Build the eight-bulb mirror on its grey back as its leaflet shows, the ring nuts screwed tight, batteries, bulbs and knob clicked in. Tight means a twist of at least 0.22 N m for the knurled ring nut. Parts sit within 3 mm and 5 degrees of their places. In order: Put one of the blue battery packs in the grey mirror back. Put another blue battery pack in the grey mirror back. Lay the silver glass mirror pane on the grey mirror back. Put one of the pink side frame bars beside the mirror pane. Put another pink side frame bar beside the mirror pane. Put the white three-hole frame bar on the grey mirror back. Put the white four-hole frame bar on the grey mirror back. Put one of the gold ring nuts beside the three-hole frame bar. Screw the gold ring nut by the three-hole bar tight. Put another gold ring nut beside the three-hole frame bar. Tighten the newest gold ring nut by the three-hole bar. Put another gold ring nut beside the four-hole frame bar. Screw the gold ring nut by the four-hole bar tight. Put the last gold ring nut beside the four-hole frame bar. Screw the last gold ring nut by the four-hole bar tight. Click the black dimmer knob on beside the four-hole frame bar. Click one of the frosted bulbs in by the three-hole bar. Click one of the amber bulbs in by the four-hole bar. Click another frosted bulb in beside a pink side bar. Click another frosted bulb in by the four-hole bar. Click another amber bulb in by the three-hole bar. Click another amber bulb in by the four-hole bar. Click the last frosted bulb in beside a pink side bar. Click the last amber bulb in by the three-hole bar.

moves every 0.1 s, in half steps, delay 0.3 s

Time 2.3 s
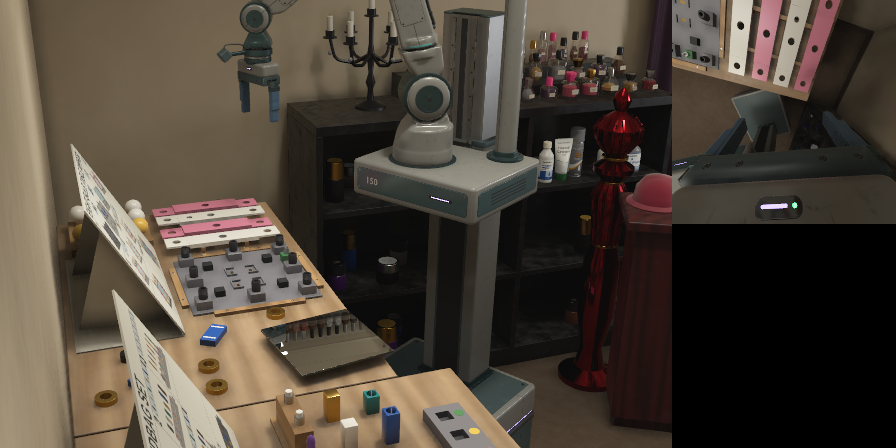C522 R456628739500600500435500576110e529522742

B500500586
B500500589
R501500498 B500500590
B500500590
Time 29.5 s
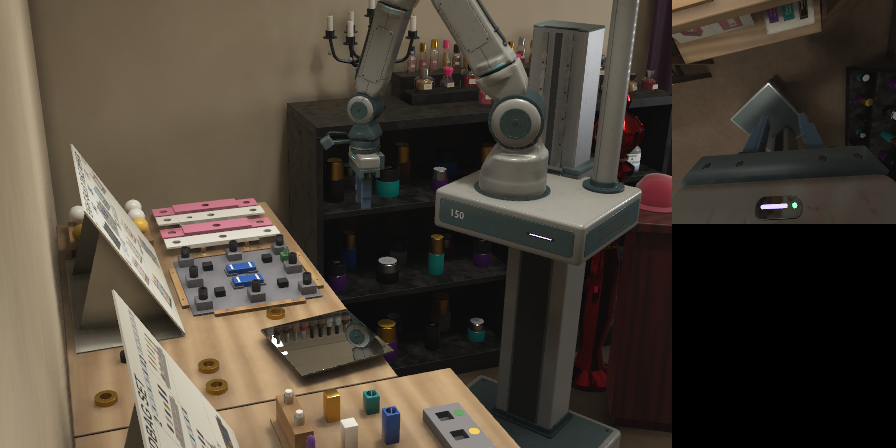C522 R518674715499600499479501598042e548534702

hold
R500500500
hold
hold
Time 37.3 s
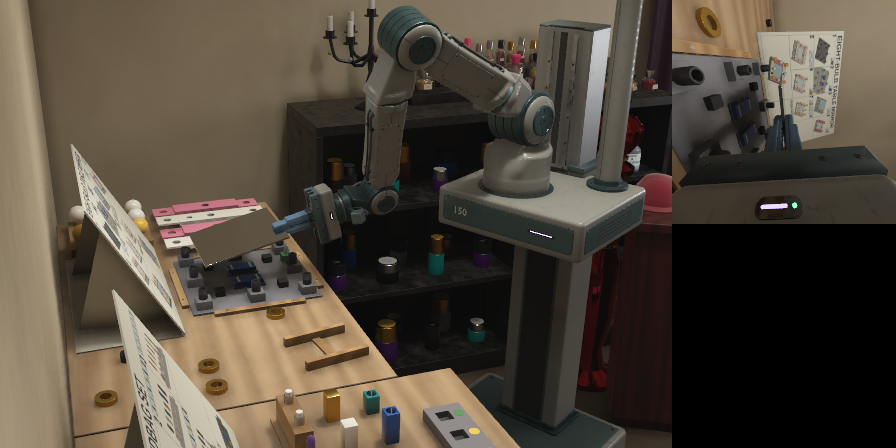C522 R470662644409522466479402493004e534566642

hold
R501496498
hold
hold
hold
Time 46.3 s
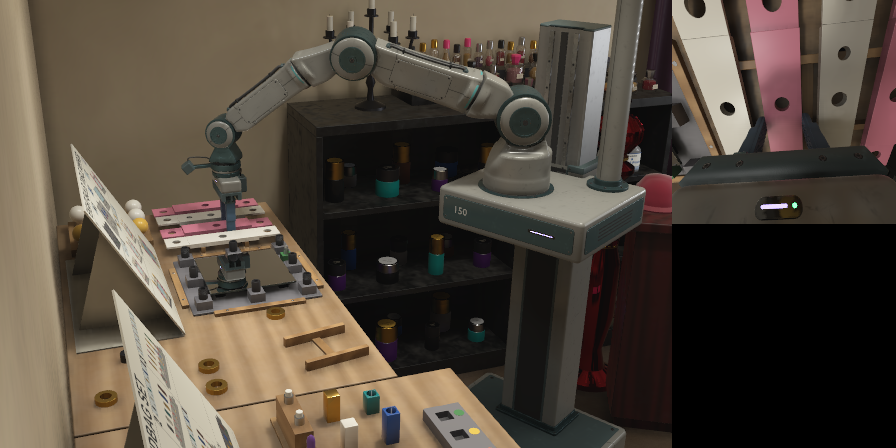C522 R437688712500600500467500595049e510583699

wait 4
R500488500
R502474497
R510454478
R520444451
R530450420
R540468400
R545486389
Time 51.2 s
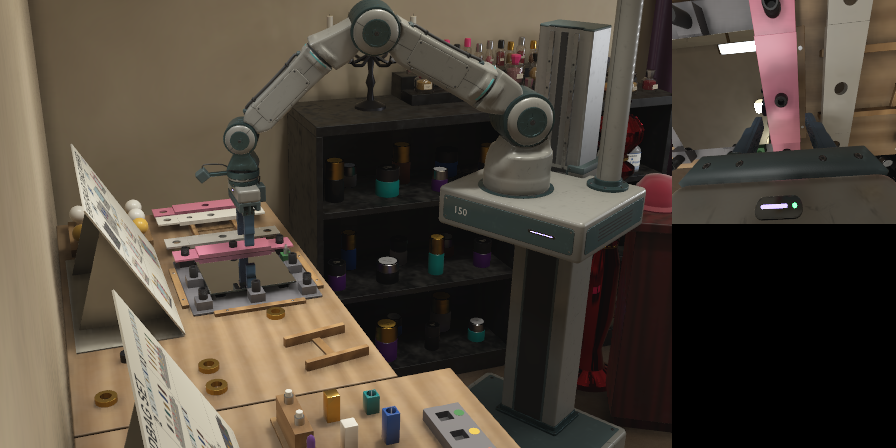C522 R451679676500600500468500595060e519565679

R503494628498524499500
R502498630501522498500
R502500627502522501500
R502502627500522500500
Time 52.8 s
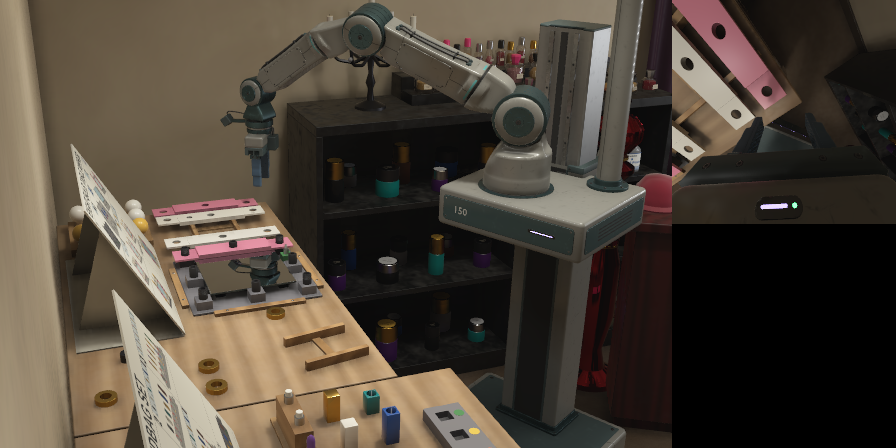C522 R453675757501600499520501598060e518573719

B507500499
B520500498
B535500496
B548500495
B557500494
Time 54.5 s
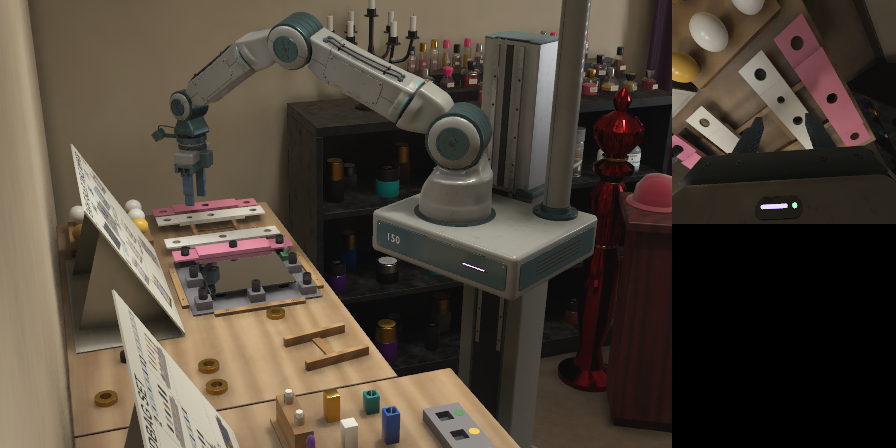C522 R416675723501600499523500597060e480573682

hold
hold
R508494524500482500500
R517486551500464500500
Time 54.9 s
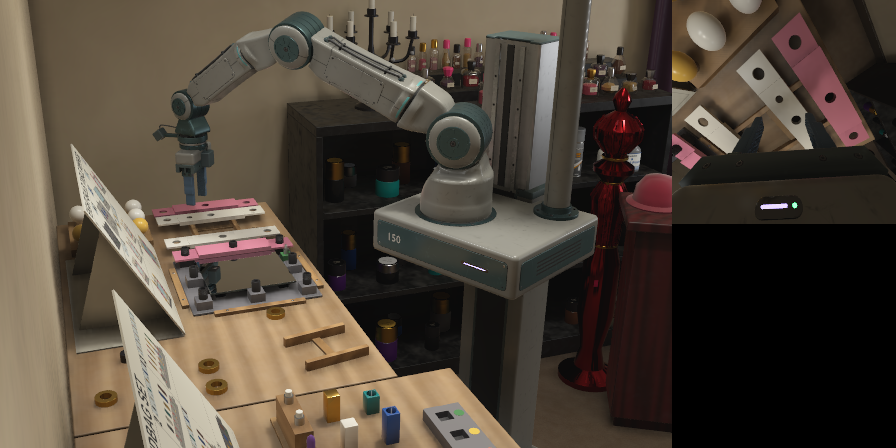C522 R417675723500600499523501597060e481573683

R529478578500448500500
R530476586500440500500
R530478583502440501500
R526482571500448500500
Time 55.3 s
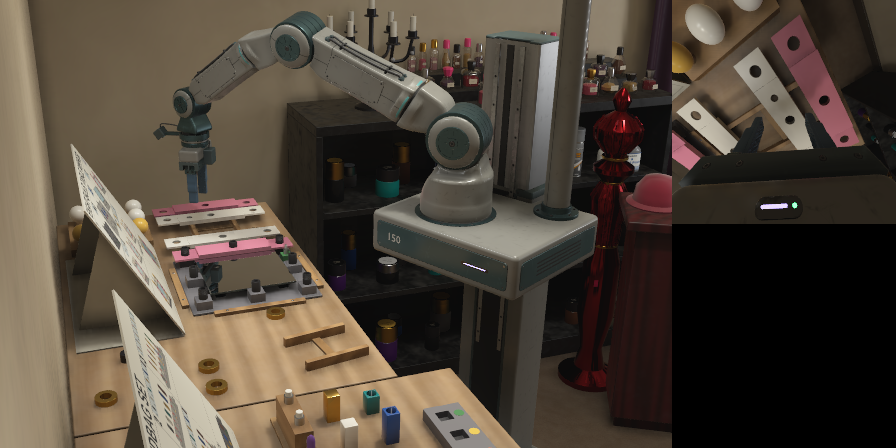C522 R418673728501600499512500599060e482573686

R515488543500468500500
hold
hold
hold
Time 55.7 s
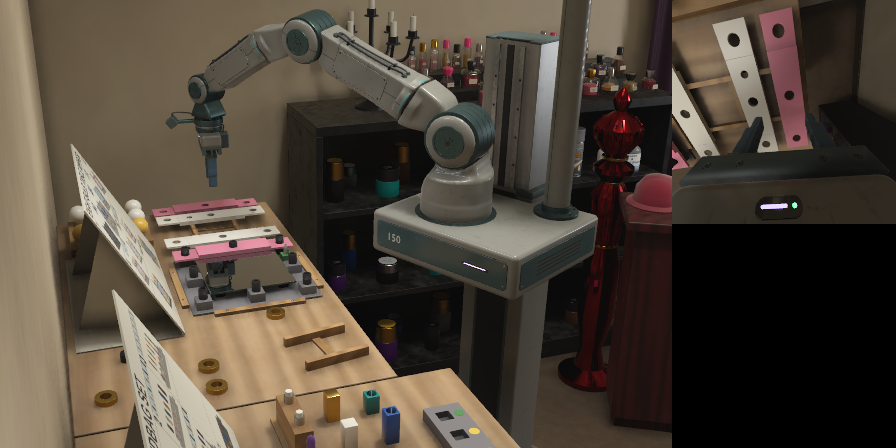C522 R424669744500600500472500596060e488574697

hold
hold
hold
R502500501
hold
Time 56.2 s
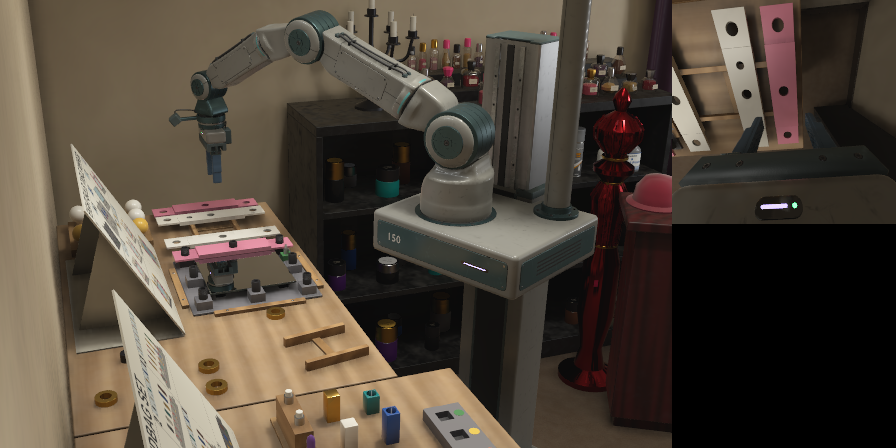C522 R424669746500600500467500595060e488574698

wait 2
R500522500
R500546500
R500570500
R499574502
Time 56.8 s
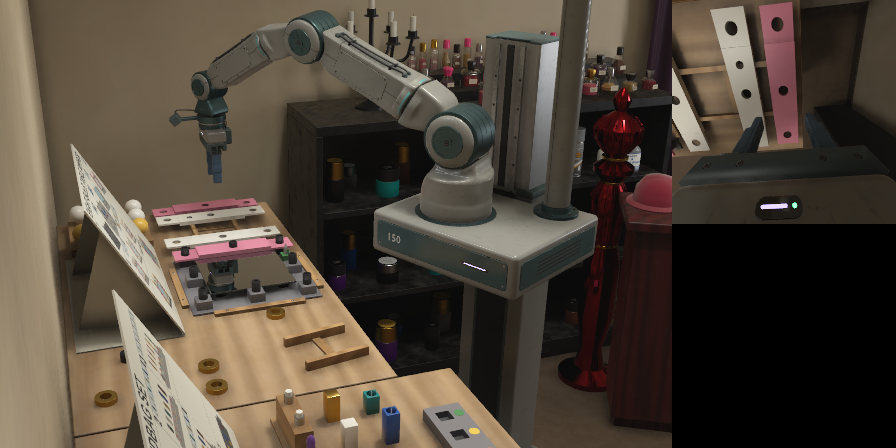C522 R424669746500600500467500595060e488574698

R500566500
R500550500
R500528500
R500512500
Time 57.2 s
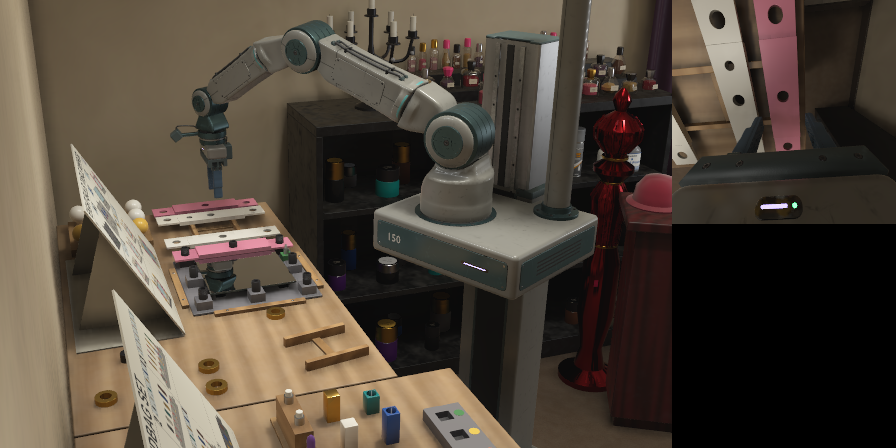C522 R424680746501600500467501595060e486581700

hold
hold
hold
R500500500502500501460
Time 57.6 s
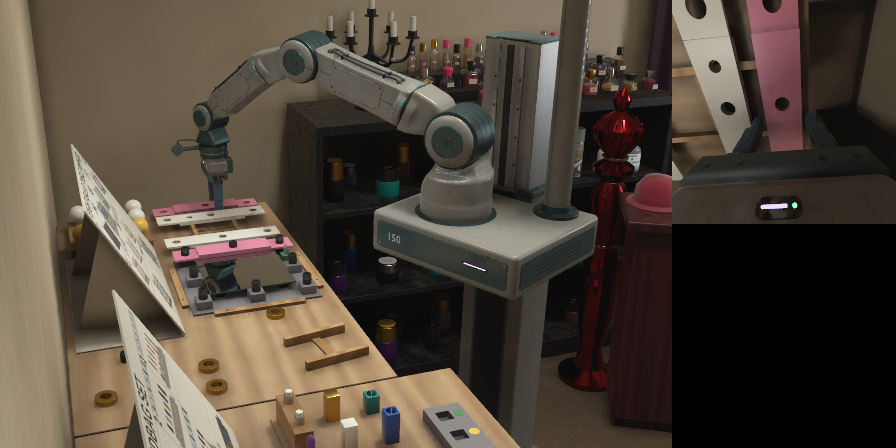C522 R424687746500600500467500595060e485585701

R500500500502500501460
R500500500500500500460
R500500500500500500490
R500500500500500500490
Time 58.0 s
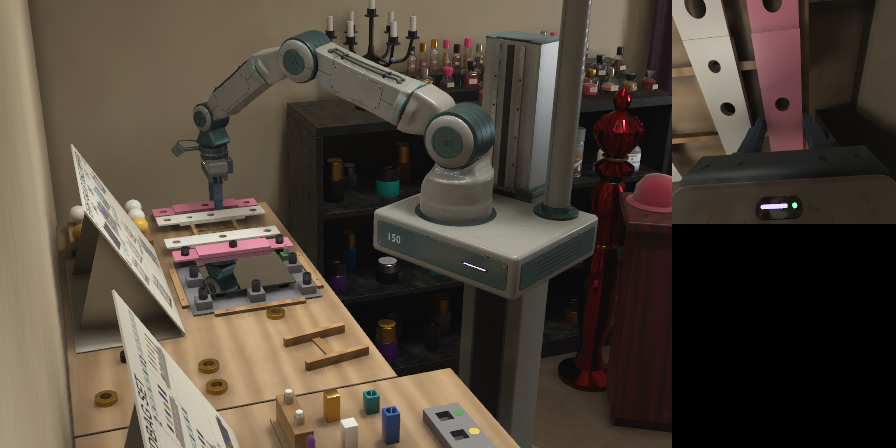C522 R424688746500600500467500595049e485585701

R500500500500500500490
hold
hold
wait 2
R500488500
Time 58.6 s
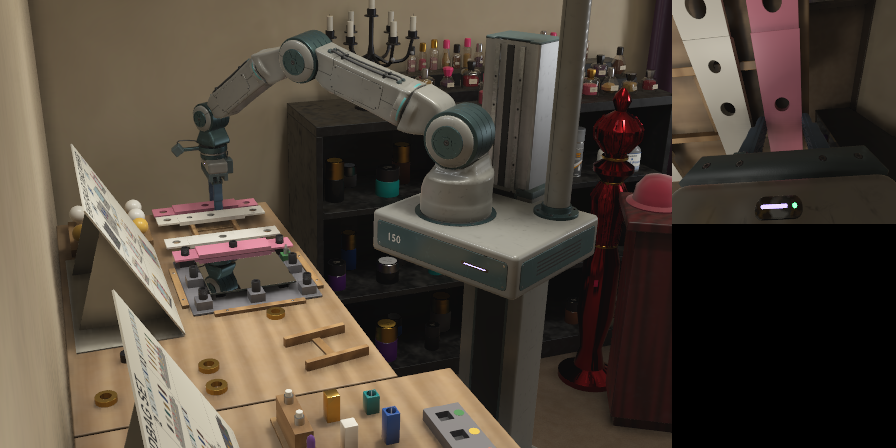C522 R424688746500600500467500595049e485585701

R503474495
R513460465
R526454429
R535458397
R542470382
R545482374
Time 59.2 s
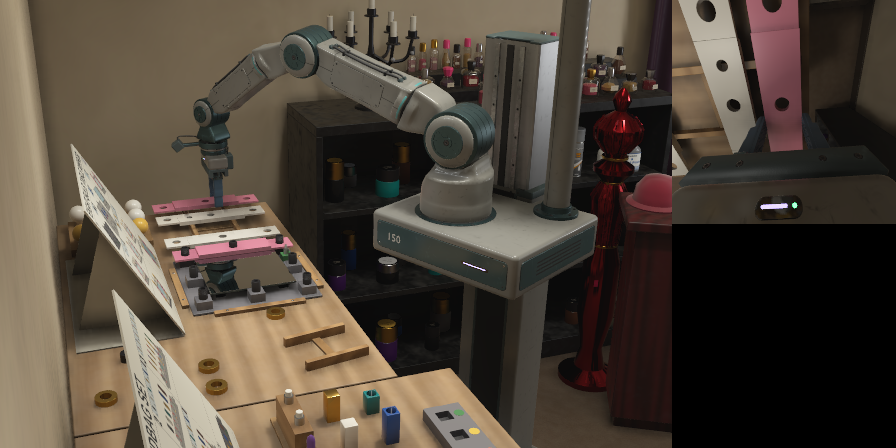C522 R425684744500600500468500595049e486580699

R545486374
R546488373
R546490373
R546492373498500499500
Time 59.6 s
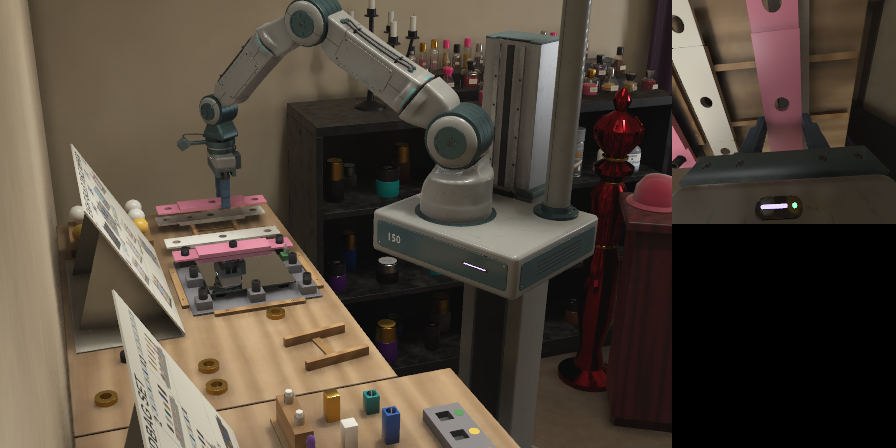C522 R433677722500600501467499595049e490561686

R545494374
R545496374
R544496372
R544498372
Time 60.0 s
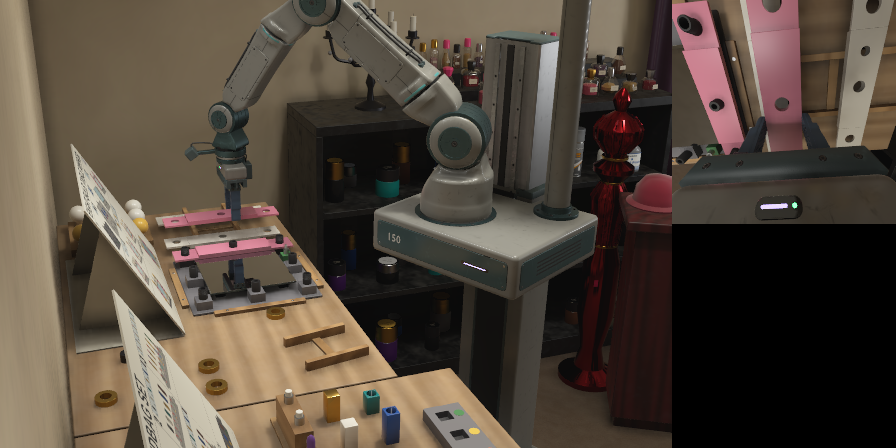C522 R443675696500600500467500595049e494550672

R546498373
R545498374
R546498373
R544500372
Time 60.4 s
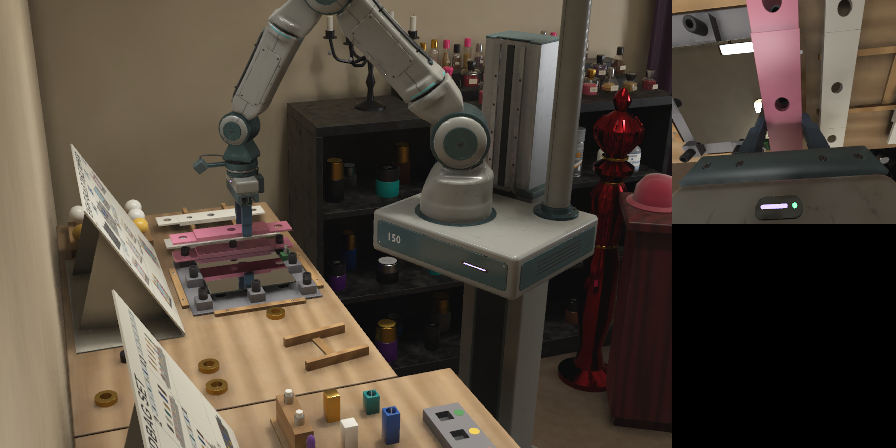C522 R452675670500600500467500595049e498543658

R545502374
R540500390
R533500412
R521500442
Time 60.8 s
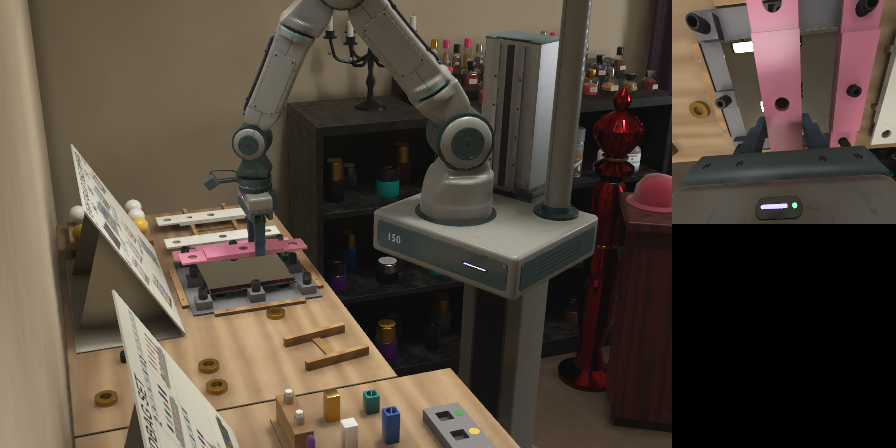C522 R461675645500600500467500595049e503539643

R511500469
R505500489
R502500497
hold
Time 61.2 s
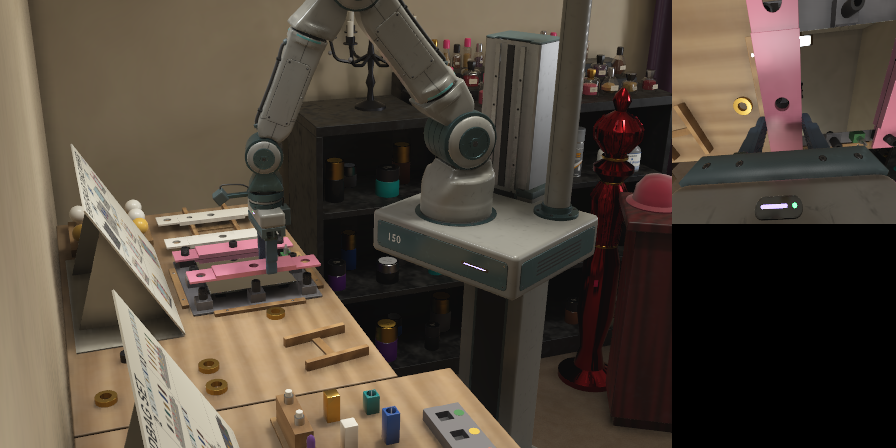C522 R468675626500600500467500594049e507538632

hold
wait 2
R499498502
hold
hold
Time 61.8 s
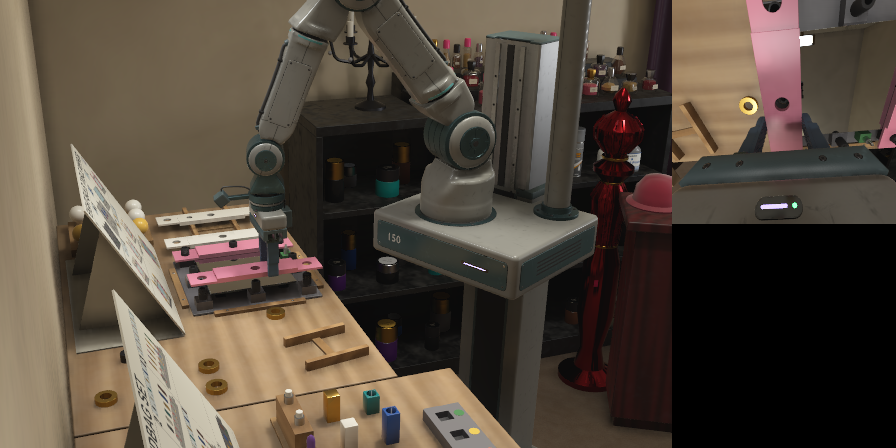C522 R468675625500600500467500594049e508538631

hold
R500504500
R499520502
R501534503
R501532503
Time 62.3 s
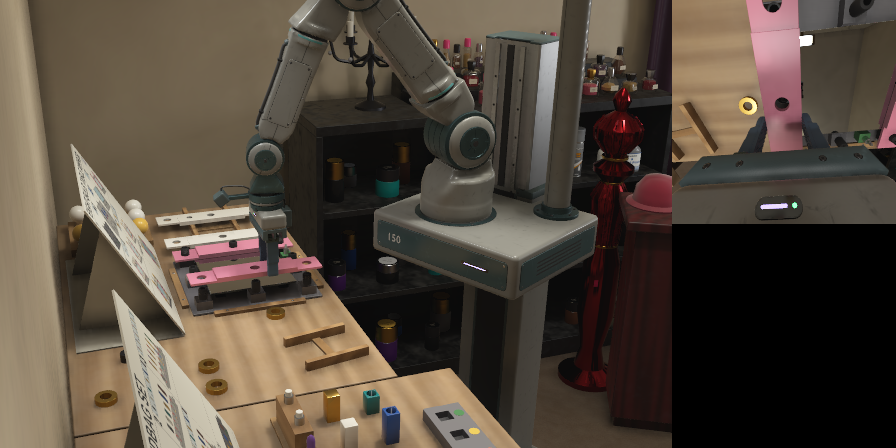C522 R468675625500600500467500594049e508538631

R500522500
R500518500
R500520500
R500520500
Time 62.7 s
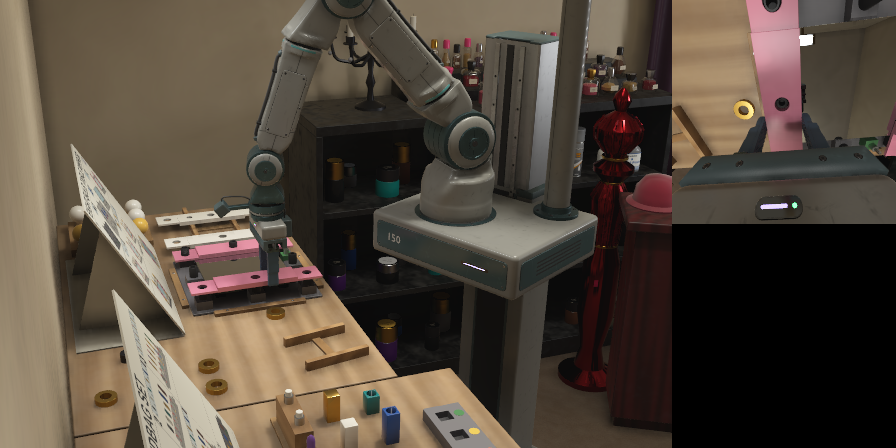C522 R468680625500600500467500594049e504541631

R500516500
hold
hold
R500502500
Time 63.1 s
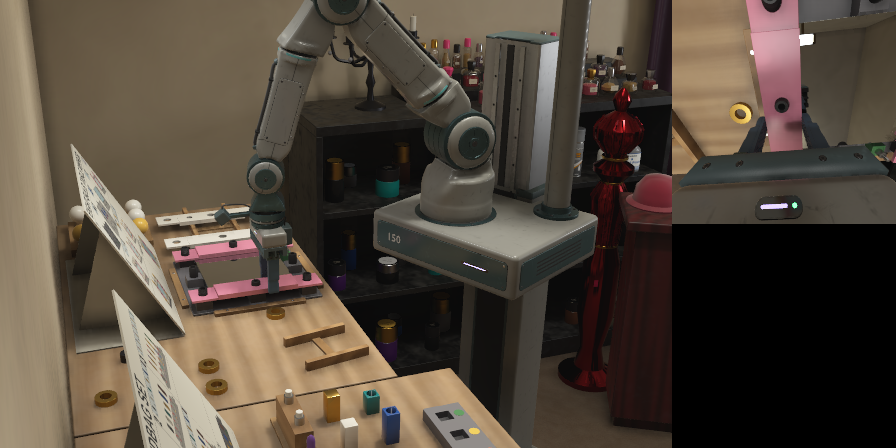C522 R468684625501600500467500594049e500544630

hold
hold
R500500500497500501511
hold
R500500500500500500500
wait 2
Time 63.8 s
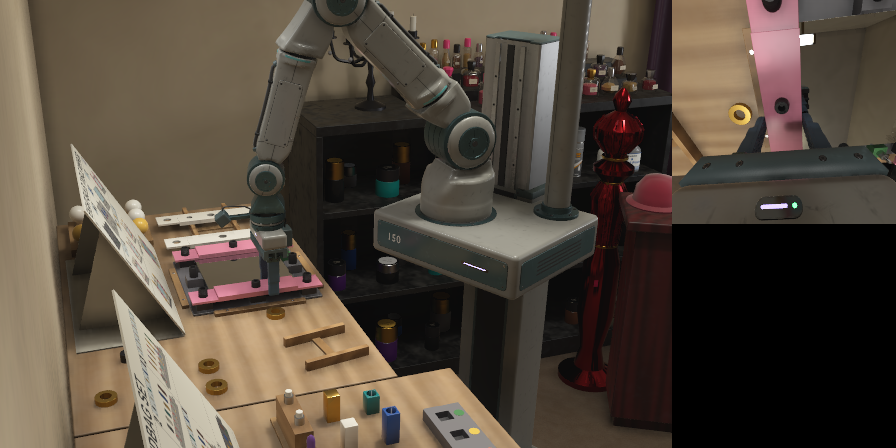C522 R468685625500600500467501594060e500545631

hold
hold
hold
R500478500
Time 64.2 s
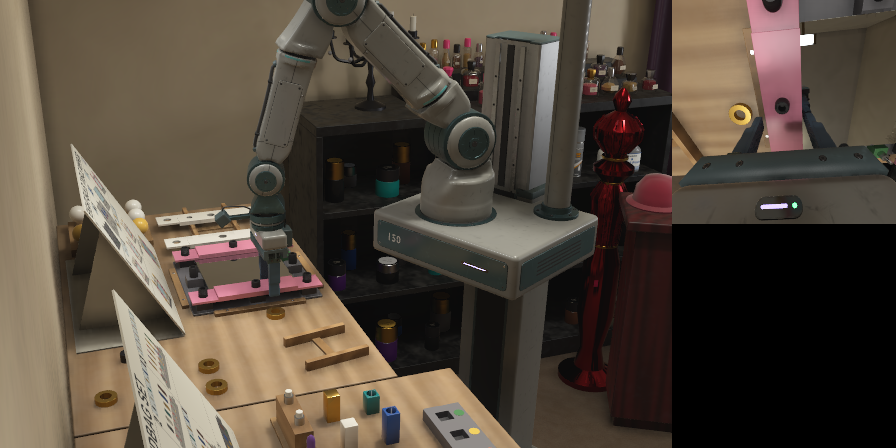C522 R468685625500600500467500594060e500545631

R498458506
R488442533
R476444568
R461454601
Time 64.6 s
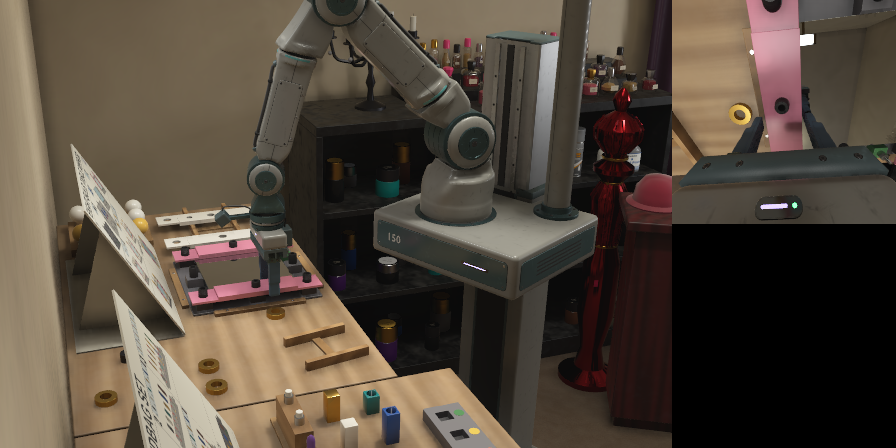C522 R468684625501600500467501594060e500544631

R455468618
R452482626
R451488628
R453494629
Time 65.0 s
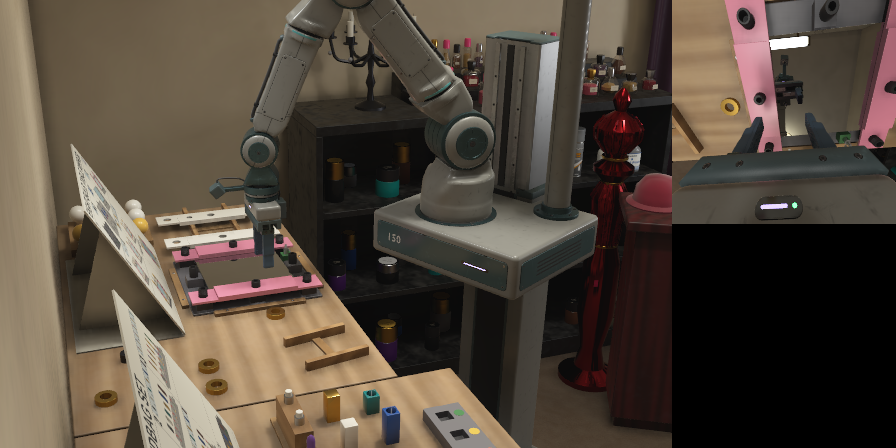C522 R464673637500600499467501594060e506538639

R453496629
R454498627502500501500
R452498626
R456500617
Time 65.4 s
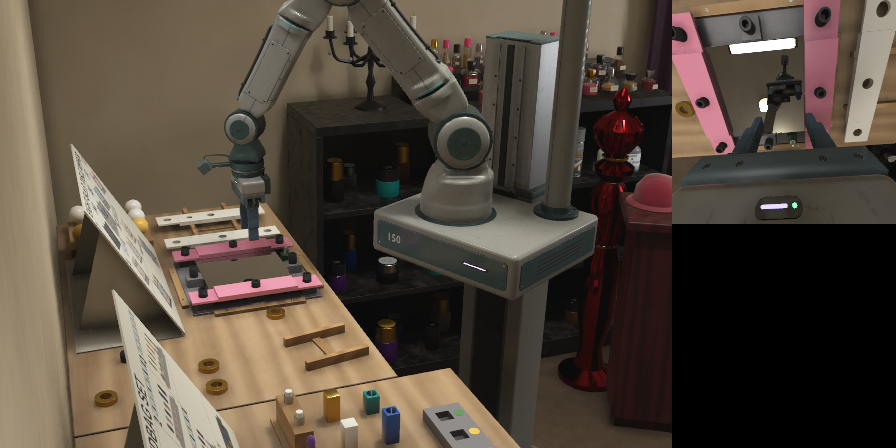C522 R454670662500600499467501594060e503539654

R463502602
R476502563
hold
hold
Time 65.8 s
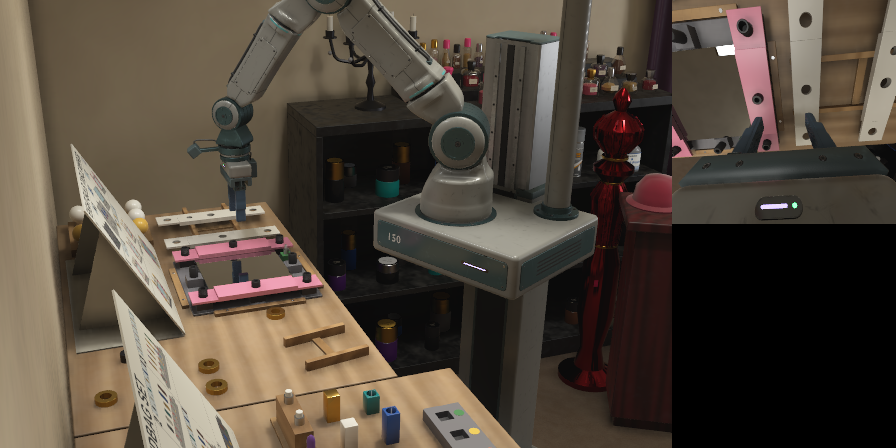C522 R445670688500600500467500594060e498545667

hold
R500500500
R500520500
R504556498
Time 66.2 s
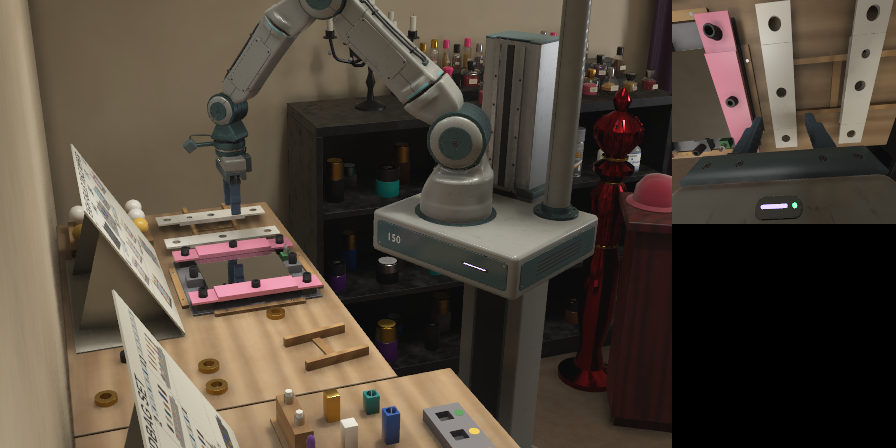C522 R442670695500600500467500594060e496547671

R504582498
R504584498
R501562498
R501532498
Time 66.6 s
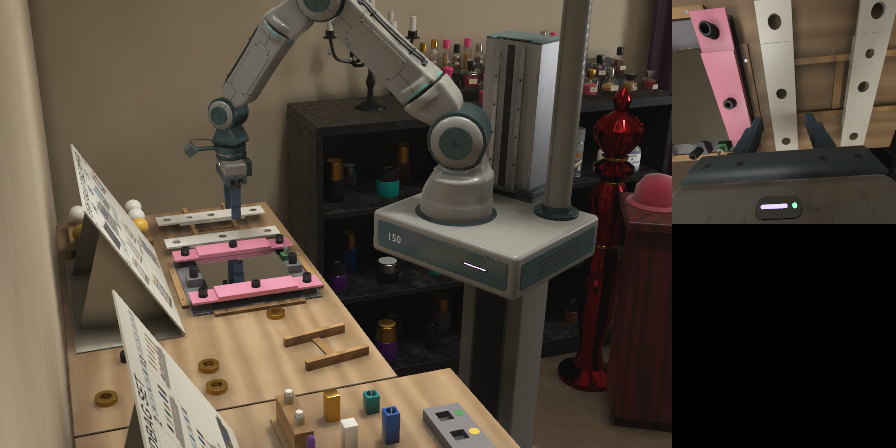C522 R442675695500600500467500594060e494550672

R500510500
hold
hold
R500498500500500500460
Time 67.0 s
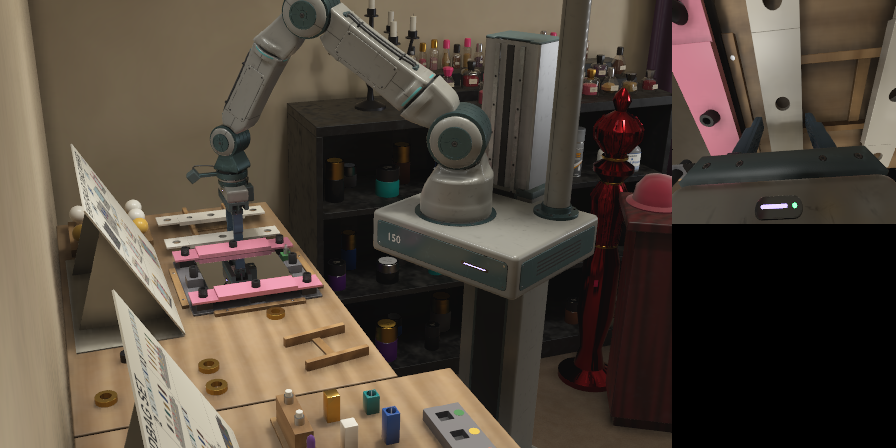C522 R442688695500600500467500594060e488557674

R500498500500500500460
R500500500500500500460
R500500500500500500490
R500500500500500500490
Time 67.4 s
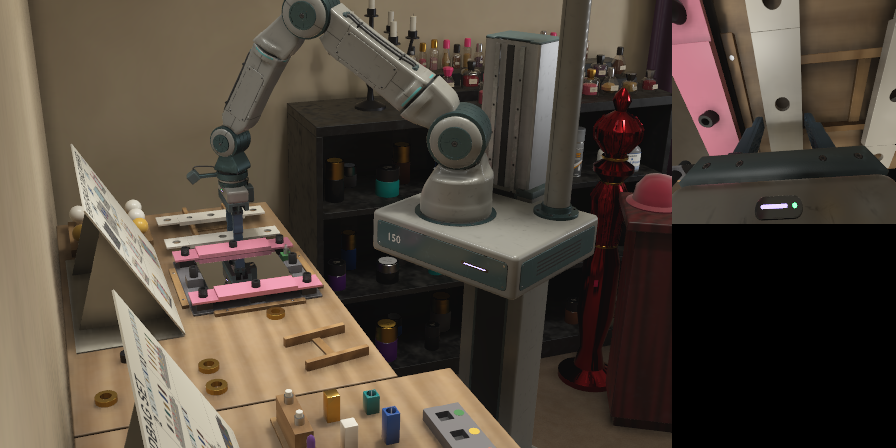C522 R442688695500600500467500594049e488557674

R500500500500500500490
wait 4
R500488500
R499472497500506500500
R496440481500530500500
R492418457500556500500
R485422424500572500500
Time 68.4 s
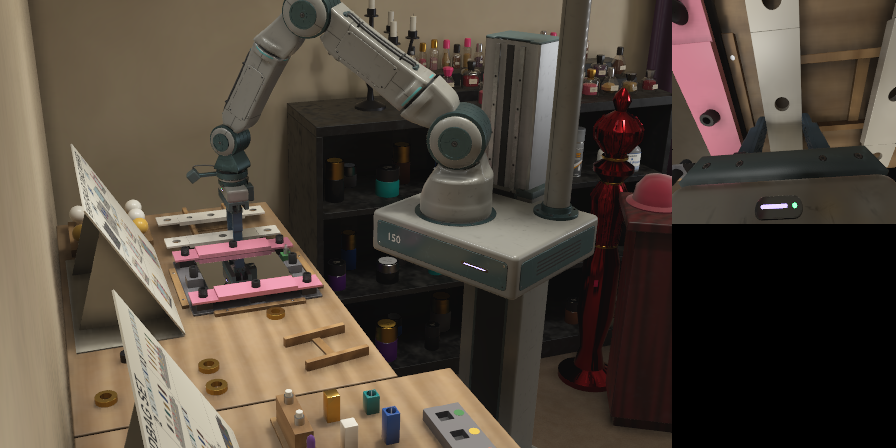C522 R442686695500600500467500595049e489557674

R481446400500576500500
R476474385500576500500
R478490379500578500500
R476500378500578500500
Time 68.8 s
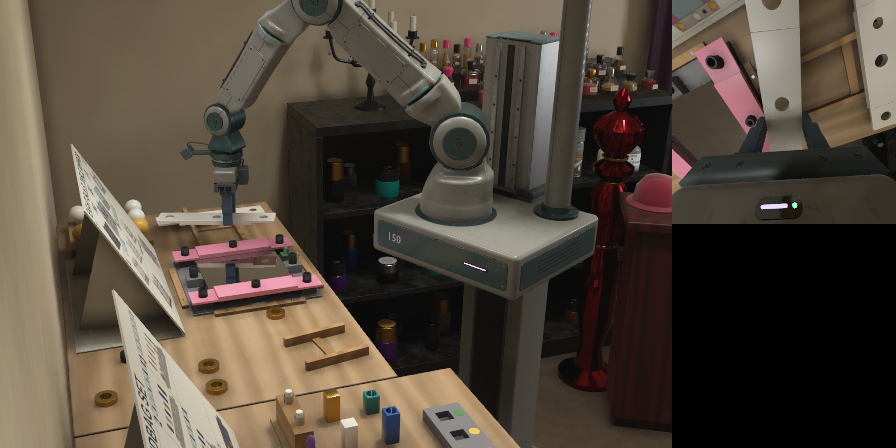C522 R440672685500600500506500600049e493549664

R476506378500578500500
R478514379500576500500
R480518383499576502500
R480520397499568502500
